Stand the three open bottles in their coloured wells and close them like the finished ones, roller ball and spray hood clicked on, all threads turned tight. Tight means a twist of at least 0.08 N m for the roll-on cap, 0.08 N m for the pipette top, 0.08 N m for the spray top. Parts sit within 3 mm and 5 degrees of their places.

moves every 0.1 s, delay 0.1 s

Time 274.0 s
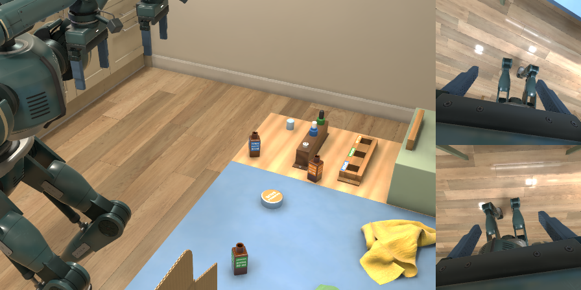C533 R429641537500600501473501404110e376605486 L459650602500600500472500404110e428610670

hold
B503501502
B509504506
B518508512
B527512518
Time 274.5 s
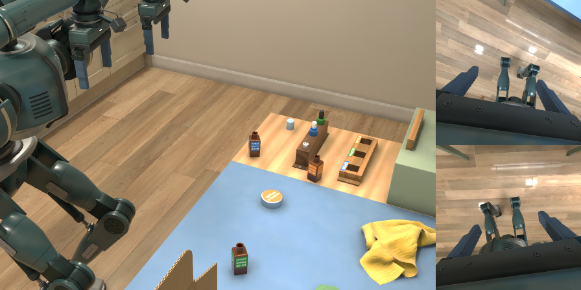C533 R432641539501600501474501403110e379605487 L461650604500600500474500404110e429610671

B535516524
B543519528
B549523533
B553525536
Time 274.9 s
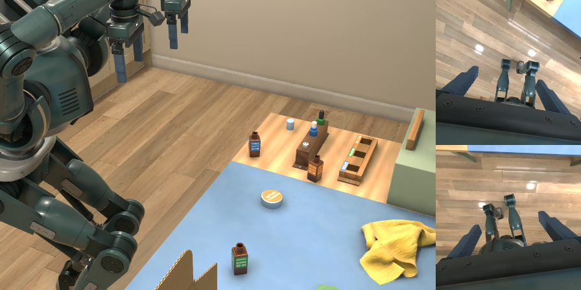C533 R454641548501600501482501402110e402605491 L477650615500600500481500402110e439610678

B557527539
B560528540
B560528540
B560529541
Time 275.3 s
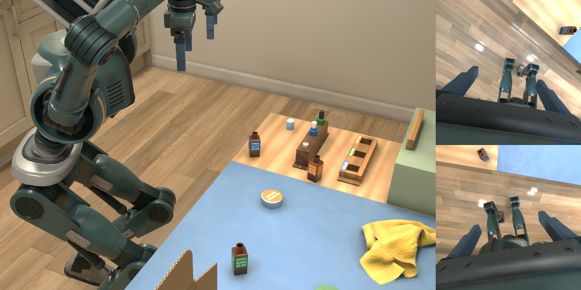C533 R490641568500600501495501400110e449605506 L504650637500600500495500400110e458610696

B559528541
B557527539
B552524535
B546521531
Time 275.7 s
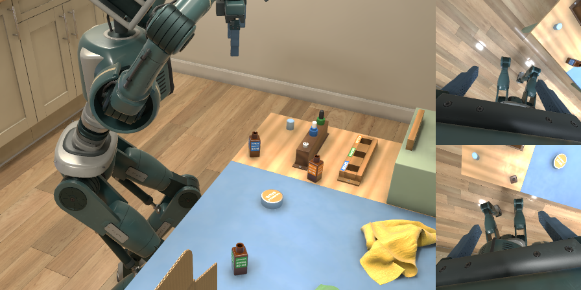C533 R516641587500600501506501400110e478605519 L522650658500600499505499400110e469610709

B540518527
B532515522
B524511516
B516507511
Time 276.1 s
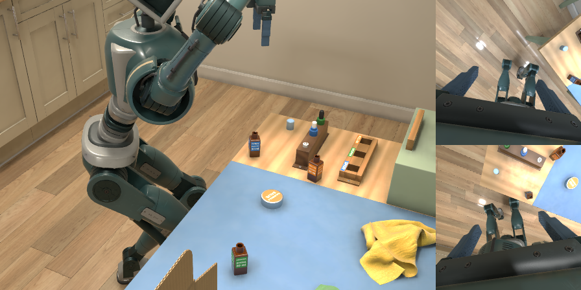C533 R533641602500600501513501401110e503605533 L534650673500600499513499401110e478610722

B507503505
hold
hold
hold
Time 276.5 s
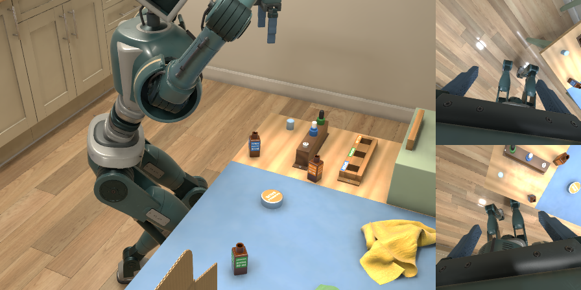C533 R536641605500600501515501401110e509605536 L536650676500600499514499401110e480610725

hold
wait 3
R502500499
R505500496502501500500
R509500492504501500500e506509489
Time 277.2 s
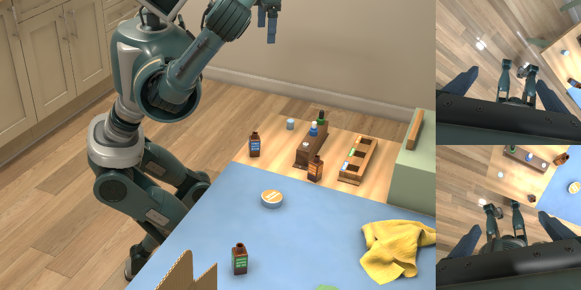C533 R536641604500600501515501401110e509605535 L536650676500600500514500401110e479610725

R512501487505502501500e509514484
R516502483505503501500e509517481
R520503479507504500500e508521478
R523505473508506500500e508526474
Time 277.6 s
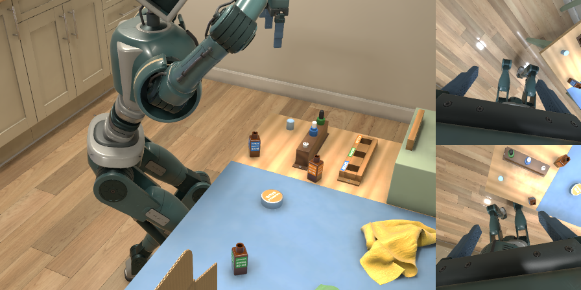C533 R541641599499600508512508401110e512610530 L536650676500600500514500401110e479610725

R526508467508508501500e507531471
R527512462508509501500e505534470
R528516456509511501500e501538468
R528520449509513501500e496540467
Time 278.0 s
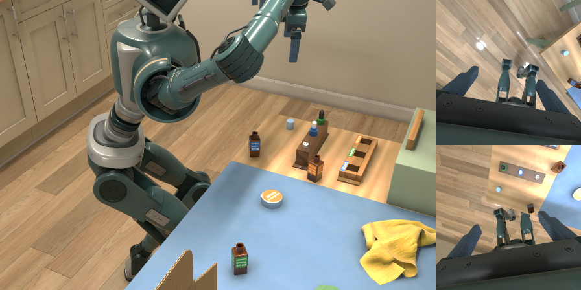C533 R553645585500598521501521402110e515624517 L536650676500600499514499401110e479610725

R526525442507516501500e490542467
R521530436506518501500e484543468
R515534430505520502500e478542470
R508537427503521503500e472540473
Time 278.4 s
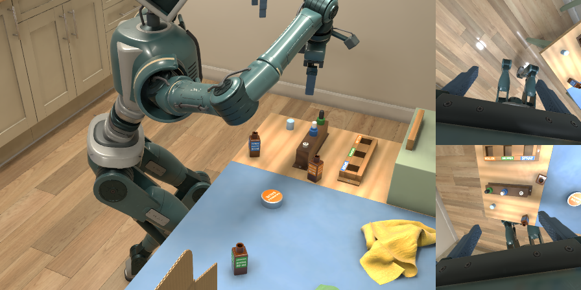C533 R564655560504595532477532408110e510642502 L536650676500600499514499401110e479610725

R500540423501523504500e467537476
R490540421499523504500e461532479
R481539421497524505500
R472537422495524506500
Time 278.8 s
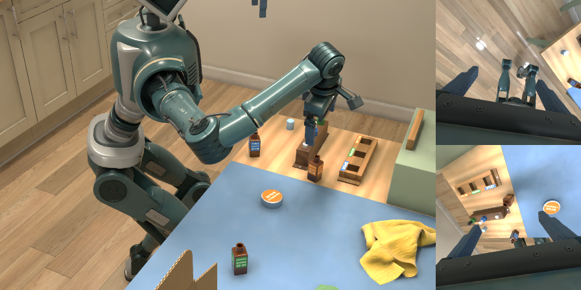C533 R564675522511594532443532425110e491662490 L536650676500600499514499401110e480610725

R464534426494523506500
R457529430493522506500e453512494 Le501500500
R452523436492521507500e454504496
R450516443492519507500
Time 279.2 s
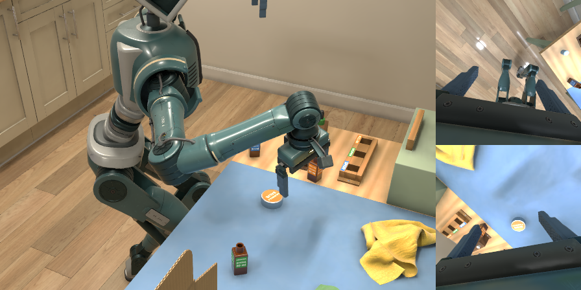C533 R550688493512597521420522444110e476667487 L536650676500600499514500401110e480610725

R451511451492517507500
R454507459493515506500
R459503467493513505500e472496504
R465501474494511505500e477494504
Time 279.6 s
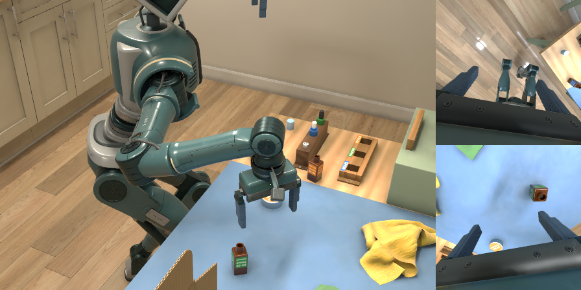C533 R529693470506600508406508466110e459668488 L536650676500600499514500401110e480611725

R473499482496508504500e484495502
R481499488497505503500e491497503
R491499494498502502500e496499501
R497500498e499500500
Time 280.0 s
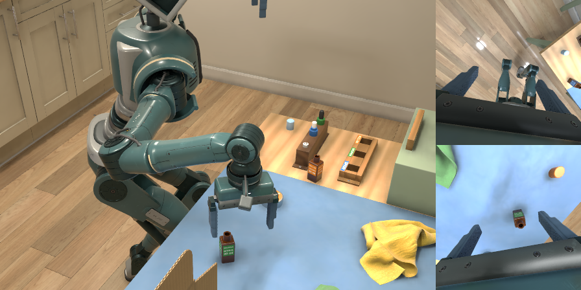C533 R516694461501600501402501478110e451666489 L536650676500600500514500401110e480610725

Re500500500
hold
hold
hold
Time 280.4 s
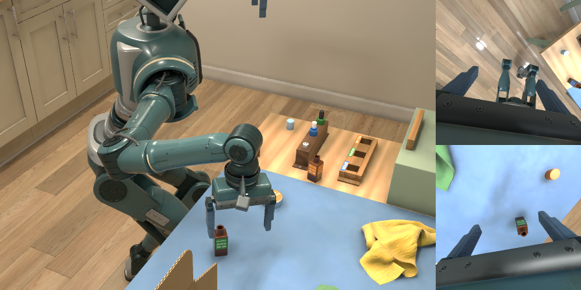C533 R515694461500600500402500479110e451666489 L536650676500600500514500401110e480610725

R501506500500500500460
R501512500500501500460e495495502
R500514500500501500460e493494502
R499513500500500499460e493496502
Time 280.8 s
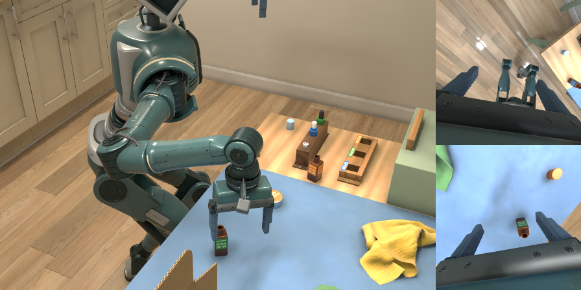C533 R516696461500600500402500479096e450665490 L536650676500600500514500401110e480611725

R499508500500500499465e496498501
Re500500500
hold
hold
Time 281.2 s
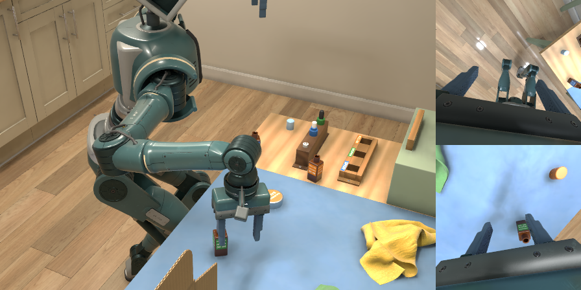C533 R515700461500600500402500480060e448664490 L536650676500600500514500401110e480610725

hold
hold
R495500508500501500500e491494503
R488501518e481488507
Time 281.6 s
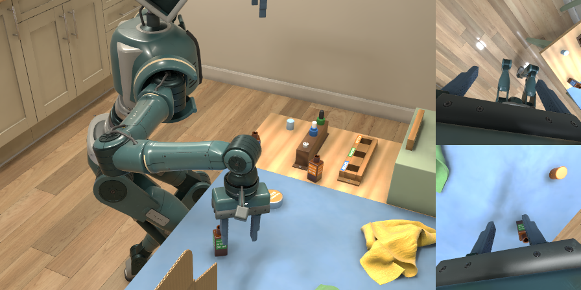C533 R515700461500600500402500480052e448664490 L536650676500600499514500401110e480611725

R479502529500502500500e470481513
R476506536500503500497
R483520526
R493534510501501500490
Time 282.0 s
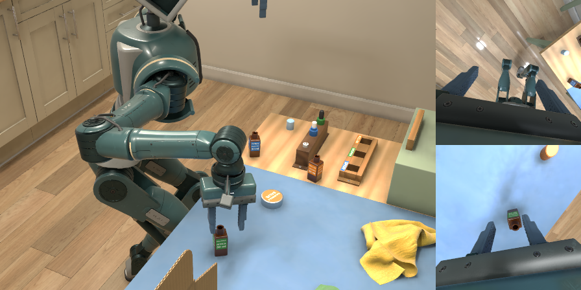C533 R507701472500600499401500483049e436658495 L536650676500600500514500401110e480610725

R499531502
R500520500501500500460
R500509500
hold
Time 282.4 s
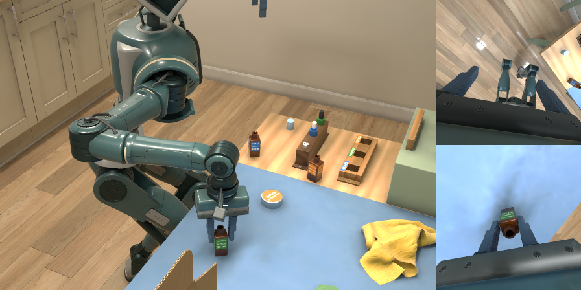C533 R506713475500600500401500484030e433659497 L536650676500600500514500401110e480610725

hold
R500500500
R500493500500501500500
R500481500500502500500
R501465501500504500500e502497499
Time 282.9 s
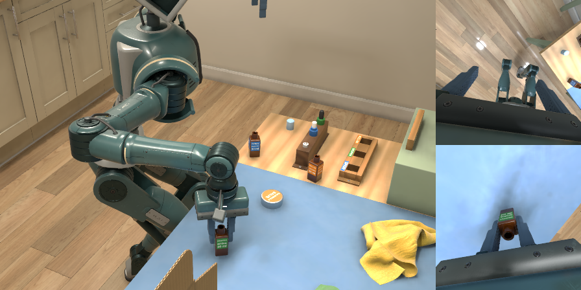C533 R506712475500600500401501484029e433659497 L536650676500600500514500401110e480610725

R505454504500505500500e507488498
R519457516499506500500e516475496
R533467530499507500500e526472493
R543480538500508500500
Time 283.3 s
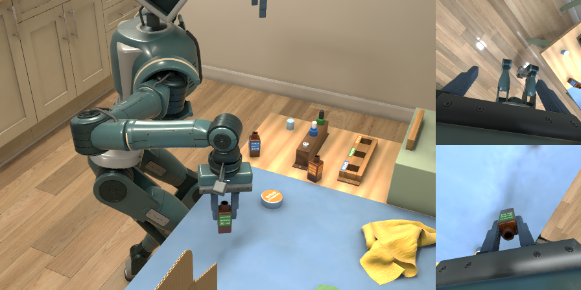C533 R509695478501600500400501491029e436653496 L536650676500600500514500401110e480611725

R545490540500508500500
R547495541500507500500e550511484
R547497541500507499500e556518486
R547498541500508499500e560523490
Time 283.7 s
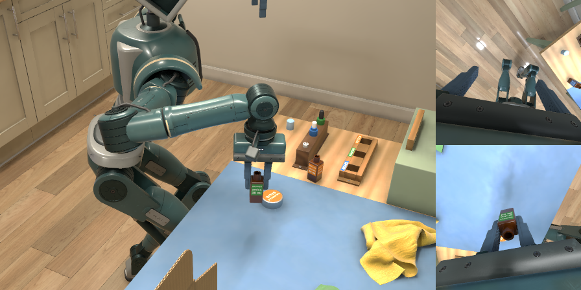C533 R528689496500600500400500503029e455651490 L536650676500600500514500401110e480610725

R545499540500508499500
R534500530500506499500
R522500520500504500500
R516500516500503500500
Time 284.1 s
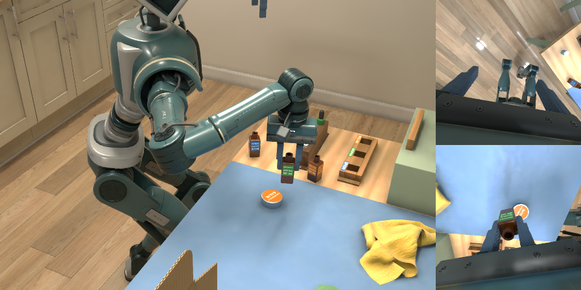C533 R547689512500600500401500513029e481661488 L536650676500600500514500401110e480611725

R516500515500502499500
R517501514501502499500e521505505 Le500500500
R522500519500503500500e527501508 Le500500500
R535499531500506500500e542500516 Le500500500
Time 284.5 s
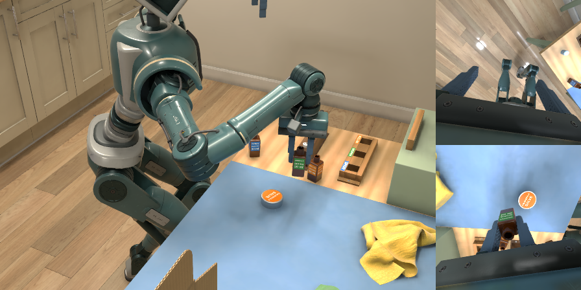C533 R554689519500600500402500517029e492666490 L536650676500600500514500401110e480610725

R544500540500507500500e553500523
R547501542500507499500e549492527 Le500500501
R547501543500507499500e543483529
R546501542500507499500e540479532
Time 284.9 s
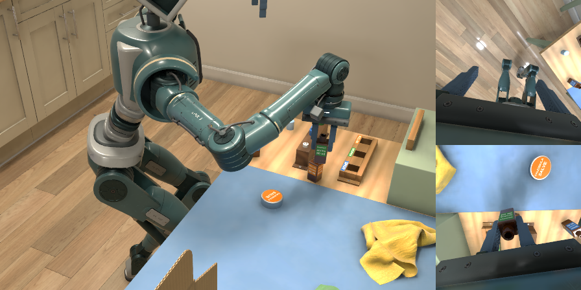C533 R571689535500600500404500527029e512665499 L536650676500600500514500401110e480610725

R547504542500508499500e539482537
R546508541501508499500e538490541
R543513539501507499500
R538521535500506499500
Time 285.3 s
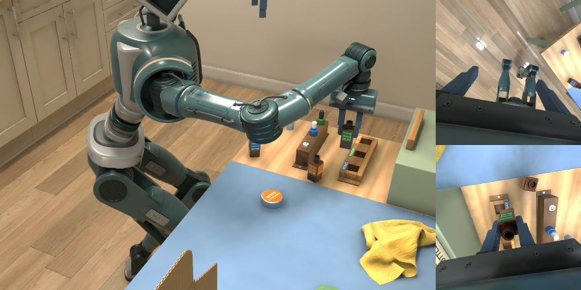C533 R591690554500600500407500538029e530657516 L536650676500600500514500401110e480611725

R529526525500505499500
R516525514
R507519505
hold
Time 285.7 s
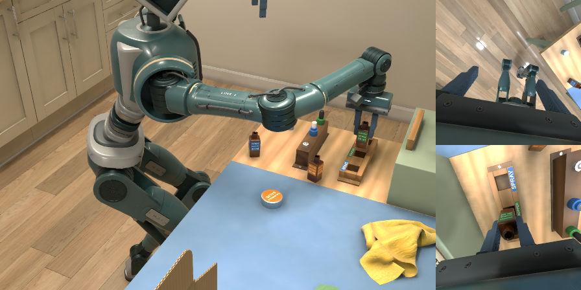C533 R604699565501600499411501545029e539660529 L536650676500600500514500401110e480611725

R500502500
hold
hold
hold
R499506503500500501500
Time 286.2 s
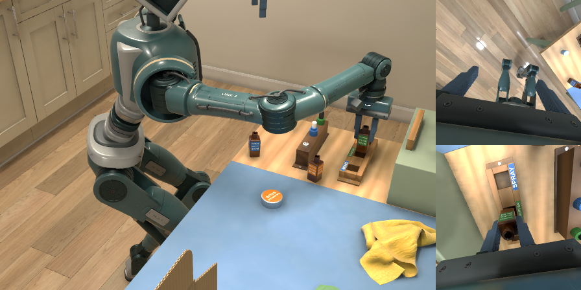C533 R604702565501600500410501545029e539661529 L536650676500600500514500401110e480611725

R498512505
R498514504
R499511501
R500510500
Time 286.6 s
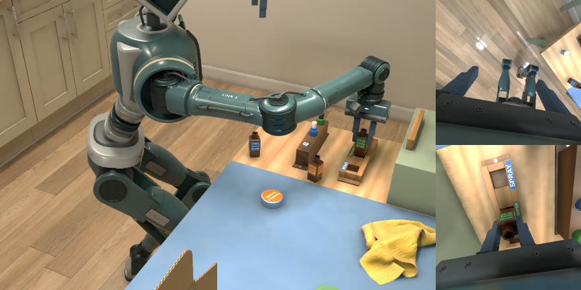C533 R604706567500600500410500544029e539663529 L536650676500600500514500401110e480611725

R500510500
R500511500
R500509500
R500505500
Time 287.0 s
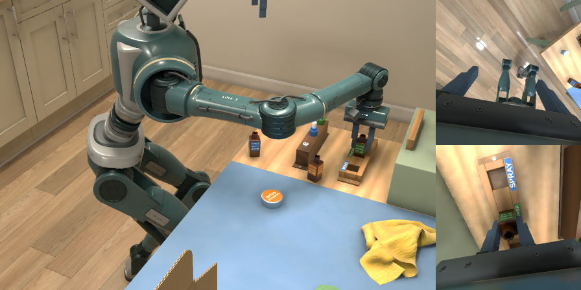C533 R604710567500600500410500545029e539665529 L536650676500600500514500401110e480611725

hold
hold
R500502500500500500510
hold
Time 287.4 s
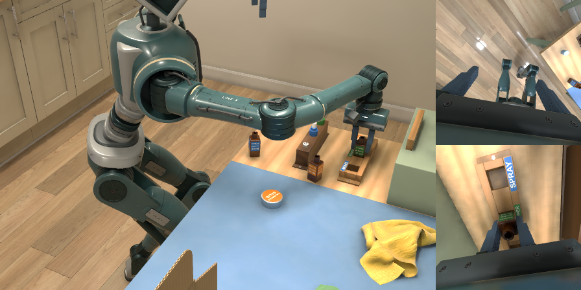C533 R604711567500600500410500545029e539665529 L536650676500600500514500401110e480611725

hold
hold
R500494500
R500485500
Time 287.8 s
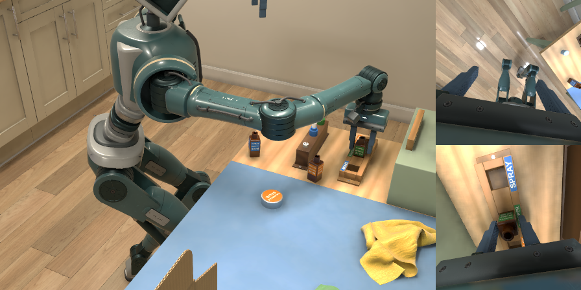C533 R604712567500600500410500545039e539665529 L536650676500600500514500401110e480611725

R498472500501498500500
R494459501501494500500
R478459502500491500503
R456473505500489500500
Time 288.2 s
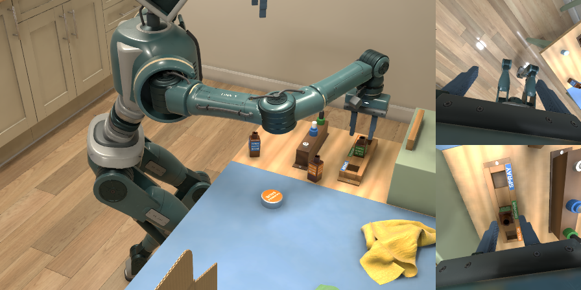C533 R601698567500600501408500539039e539661528 L536650676500600500514500401110e480611725

R442487506500488500505
R437494508500487500500
R435497508500487501504
R436499508500487501500e479500477
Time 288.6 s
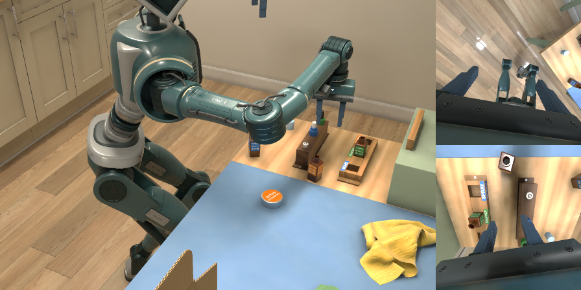C533 R576692570501600501402501521050e530659516 L536650676500600499514500401110e480611725

R435502508500487501500e479498479
R435503508500488501500
R437506508501488501500
R441509508501489501500
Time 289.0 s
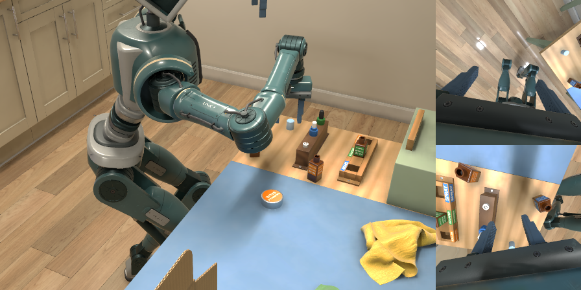C533 R548692573502600500400502502050e521659506 L536650676500600499514500401110e480611725

R453512506500491502503
R469514504500494502500
R484512503
R494506501
